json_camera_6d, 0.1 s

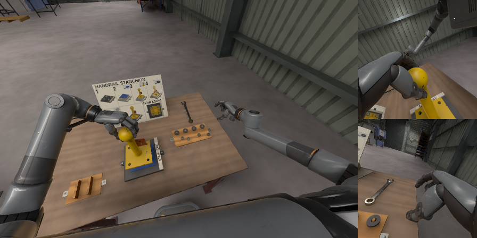R 251 -45 760, -42 29 86, -3 -95 31, 46, tips 17 4 123, 27 90 124, 6 44 75, -13 40 67. L -204 68 490, 43 75 49, -90 40 18, 44, tips 15 -9 125, 26 -70 124, 6 -69 124, -14 -43 56. Base. Camera 1524, 0 -64 -77
{"right": {"position": [0.251, -0.045, 0.760], "rotation": [-0.907, -0.105, -0.408, -0.030, -0.950, 0.311], "gripper": 0.046, "thumb": [0.017, 0.004, 0.123], "index": [0.027, 0.090, 0.124], "middle": [0.006, 0.044, 0.075], "ring": [-0.013, 0.040, 0.067]}, "left": {"position": [-0.204, 0.068, 0.490], "rotation": [0.058, 0.524, -0.850, -0.900, 0.396, 0.183], "gripper": 0.044, "thumb": [0.015, -0.009, 0.125], "index": [0.026, -0.070, 0.124], "middle": [0.006, -0.069, 0.124], "ring": [-0.014, -0.043, 0.056]}, "base": [0.000, 0.000, 0.000]}

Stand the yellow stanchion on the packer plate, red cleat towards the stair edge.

{"right": {"position": [0.252, -0.044, 0.758], "rotation": [-0.907, -0.105, -0.408, -0.030, -0.951, 0.309], "gripper": 0.046, "thumb": [0.017, 0.004, 0.123], "index": [0.027, 0.089, 0.124], "middle": [0.006, 0.044, 0.075], "ring": [-0.013, 0.040, 0.067]}, "left": {"position": [-0.197, 0.069, 0.492], "rotation": [0.074, 0.522, -0.850, -0.896, 0.409, 0.173], "gripper": 0.029, "thumb": [0.019, -0.040, 0.122], "index": [0.025, -0.055, 0.120], "middle": [0.006, -0.054, 0.118], "ring": [-0.013, -0.043, 0.056]}, "base": [0.000, 0.000, 0.000]}
